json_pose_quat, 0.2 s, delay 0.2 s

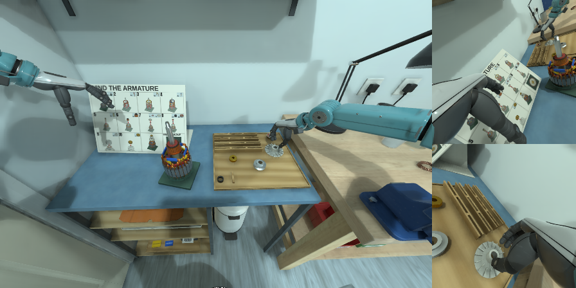R 591 -384 885, -1 7 -100, 99 17 0, 35, tips 15 22 124, 21 71 125, 4 72 125. L 667 290 1067, -5 -14 -99, -68 73 -7, 96, tips 15 12 123, 21 -106 124, 4 -106 125. Base. Head -12 42. Camera 176 -17 1306, 73 -15 -67, -21 -98 0
{"right": {"position": [0.591, -0.384, 0.885], "rotation": [0.027, -0.643, -0.765, -0.025], "gripper": 0.035, "thumb": [0.015, 0.022, 0.124], "index": [0.021, 0.071, 0.125], "middle": [0.004, 0.072, 0.125]}, "left": {"position": [0.667, 0.290, 1.067], "rotation": [0.051, 0.364, -0.928, 0.056], "gripper": 0.096, "thumb": [0.015, 0.012, 0.123], "index": [0.021, -0.106, 0.124], "middle": [0.004, -0.106, 0.125]}, "base": [0.000, 0.000, 0.000], "head": [-0.210, 0.734]}

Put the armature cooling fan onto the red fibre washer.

{"right": {"position": [0.591, -0.385, 0.882], "rotation": [0.026, -0.643, -0.765, -0.024]}}
